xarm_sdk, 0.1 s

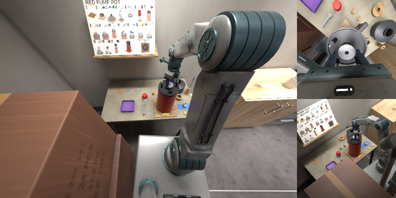R 493 24 1014, 0 0 -100, 81 -59 0, 60. Base. Head 2 54. Camera -4 153 1512, 58 2 -81, 4 -100 0
arm.set_servo_cartesian([492.7, 24.4, 1014.4, -179.8, 0.2, 54.1])
arm.set_gripper_position(462)
base.move(0.0, 0.0, 0.0)
head.move(2.2, 54.3)

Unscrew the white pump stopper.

arm.set_servo_cartesian([493.0, 24.3, 1014.6, -179.8, 0.1, 24.1])
base.move(0.1, 0.0, 0.0)
